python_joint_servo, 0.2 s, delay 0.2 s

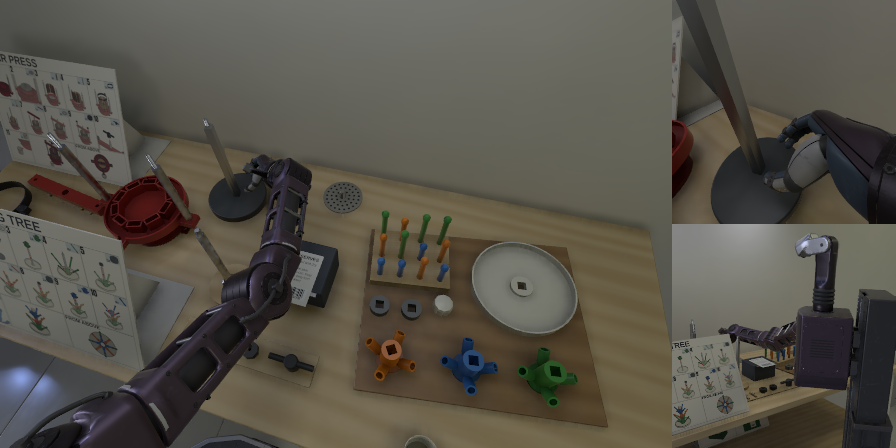R joints 44 48 -8 39 85 -55 -1, 599 -473 76, 34 62 -71, 87 -48 0, 42, tips 13 12 104, 20 67 105, 5 66 105, -8 34 55, -18 33 50. Torso joints 636. Base. Camera -43 -418 747, 52 -22 -83, -46 -89 -5
arm.servo_j([0.760, 0.841, -0.145, 0.688, 1.480, -0.957, -0.022])
arm.gripper.move(0.042)
arm.move_thumb(0.013, 0.012, 0.104)
arm.move_index(0.020, 0.067, 0.105)
arm.move_middle(0.005, 0.066, 0.105)
arm.move_ring(-0.008, 0.034, 0.055)
arm.move_little(-0.018, 0.033, 0.050)
torso.move(0.636)
base.move(0.000, 0.000, 0.000)

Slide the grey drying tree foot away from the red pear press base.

arm.servo_j([0.770, 0.824, -0.146, 0.673, 1.481, -0.955, -0.034])
arm.gripper.move(0.041)
arm.move_index(0.020, 0.066, 0.105)
arm.move_ring(-0.009, 0.034, 0.055)
arm.move_little(-0.017, 0.032, 0.050)
